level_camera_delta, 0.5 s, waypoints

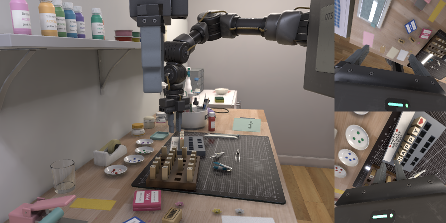R 23 291 1007, 0 100 0, 83 0 56, 24. L -17 36 378, 0 100 0, 2 0 100, 110. Base. Camera 1106, 0 22 98, 100 2 0

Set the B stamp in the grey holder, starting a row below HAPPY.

R465499374499381500500 L501499500500500500500 B500500499
